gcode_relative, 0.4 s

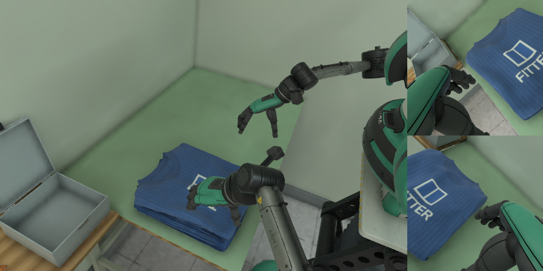R 353 -167 243, -10 8 -99, 97 21 -8, 94, tips 15 -8 124, 21 102 125, 4 101 126, -13 102 122, -28 98 105. L 349 170 239, -10 -8 -99, -97 22 8, 95, tips 15 8 124, 21 -102 125, 4 -101 125, -12 -100 122, -28 -99 105. Base. Camera 244 564 792, 29 -72 -63, -90 -43 8

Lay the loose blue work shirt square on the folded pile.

T1 G91 G1 X4.8 Y-47.8 Z-14.3 A-1.5 B-2.2 C9.5 S96.0
T1 M100 (index) 0.1 0.9 -0.3
T2 G91 G1 X4.9 Y44.3 Z-14.3 A1.0 B-2.5 C-9.3 S96.0
T2 M100 (index) 0.1 -3.4 -1.0
T2 M100 (ring) 0.0 -2.8 0.1
T2 M100 (little) 0.0 -1.4 -1.1
